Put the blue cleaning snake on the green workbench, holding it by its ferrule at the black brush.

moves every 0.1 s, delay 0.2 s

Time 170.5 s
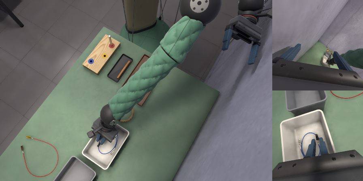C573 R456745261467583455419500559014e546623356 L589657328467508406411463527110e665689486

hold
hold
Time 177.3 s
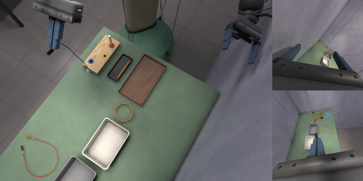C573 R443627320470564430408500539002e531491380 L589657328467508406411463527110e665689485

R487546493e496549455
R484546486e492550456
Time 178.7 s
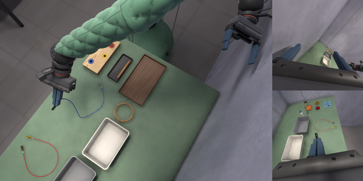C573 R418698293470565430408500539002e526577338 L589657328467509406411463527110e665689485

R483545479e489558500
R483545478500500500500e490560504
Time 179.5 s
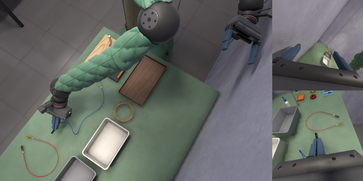C573 R403738274471566431408500539002e513621340 L588657328467509406411463527110e665689486

R496518495e489519504
R499511498
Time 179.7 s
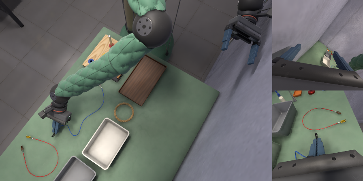C573 R401744272471567432408500539002e511629341 L588657328467509406411463527110e665689486

R500505499
hold
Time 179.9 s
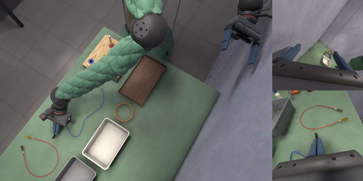C573 R401748271471567432408500539002e509631342 L588657328467509406411463527110e665689486

hold
hold
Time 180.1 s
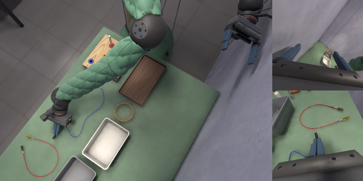C573 R401748271471567432408500539002e509632342 L588657328467509406411463527110e665689486

hold
hold
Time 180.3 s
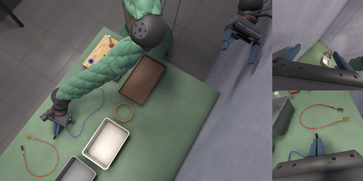C573 R401748271471567432408500539002e509631342 L588657328467509406411463527110e665689486

R502497501
hold
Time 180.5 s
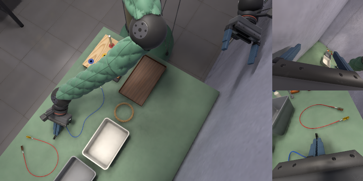C573 R401748271471567432408500539002e509631342 L588657328467509406411463527110e665689486

hold
hold
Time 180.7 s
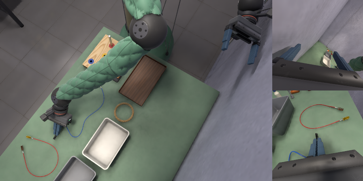C573 R402748271471567432408500539002e509631342 L588657328467509406411463527110e665689486

R500498501500500500521
hold
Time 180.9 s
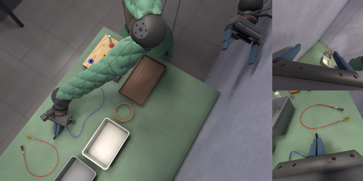C573 R402748271471567432408500539002e509631342 L588657328467508406411463527110e665689486

hold
hold
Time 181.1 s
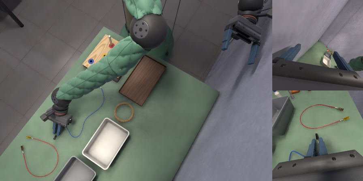C573 R402748271471567432408500539023e509631342 L588657328467509406411463527110e665689486

hold
R501495502
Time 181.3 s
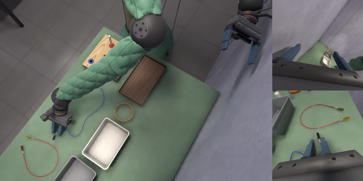C573 R401748271471567432408500539023e509631342 L588657328467509406411463527110e665689486

R501489503500500500508
R502478505
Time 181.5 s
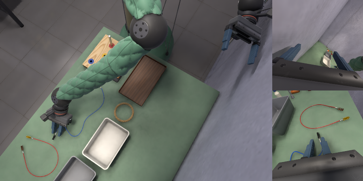C573 R402747271471567432408500539023e510631342 L588657328467509406411463527110e665689486

R503467507499500500526
R505458513498500501500
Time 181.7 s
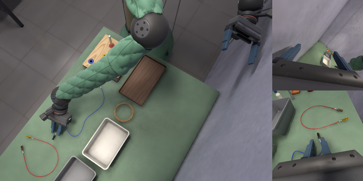C573 R402744271471567432408500539031e511628341 L588657328467509406411463527110e665689486

R508453519496500502515
R510455523495500502500
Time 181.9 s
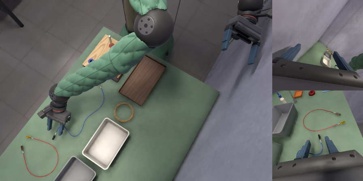C573 R403735274470566431408500539049e516622341 L588657328467509406411463527110e665689486

R509458523495500502505
R507468519496500502500
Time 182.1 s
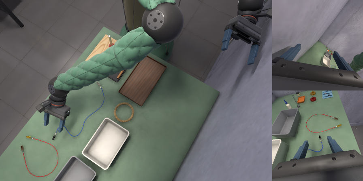C573 R405725278469563429408500539064e522618342 L588657328467508406411463527110e665689486

R504480512497500501500
R501491507
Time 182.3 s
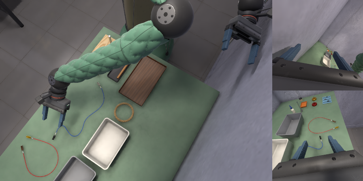C573 R407718283469560427408500539069e527615343 L589657328467508406411463527110e665689486

R500496503
hold
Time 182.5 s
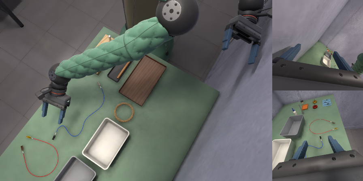C573 R407716284468559426408500539069e528615344 L589657328467508406411463527110e665689486

hold
hold
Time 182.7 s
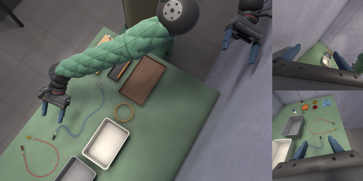C573 R407716284468559426408500539069e528615344 L589657328467508406411463527110e665689486

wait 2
R499500501
hold
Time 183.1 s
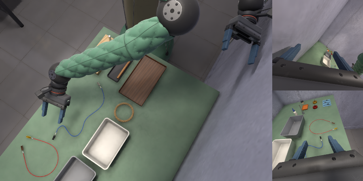C573 R407716284468559426408500539069e528615344 L589657328467508406411463527110e665689486

hold
hold
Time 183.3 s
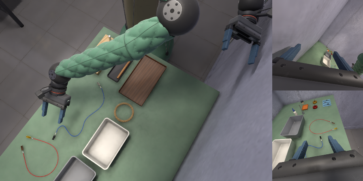C573 R407716284468559426408500539069e528615344 L589657328467508406411463527110e665689486

hold
hold
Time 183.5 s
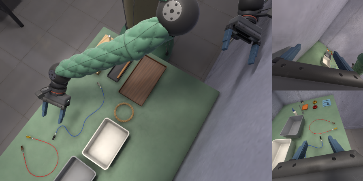C573 R407716284468559426408500539069e528615344 L589657328467508406411463527110e665689486

hold
hold
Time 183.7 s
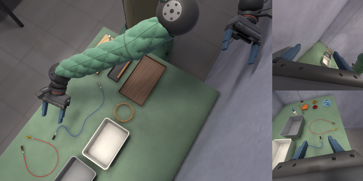C573 R407716284468559426408500539069e528615344 L589657328467508406411463527110e665689486

hold
hold
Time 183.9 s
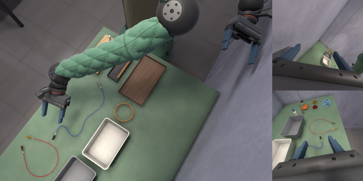C573 R407716284468559426408500539069e528615344 L589657328467508406411463527110e665689486

hold
hold
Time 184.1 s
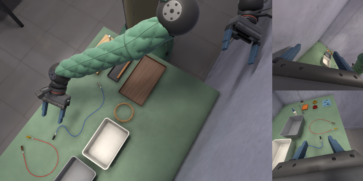C573 R407716284468559426408500539069e528615344 L589657328467508406411463527110e665689486

done
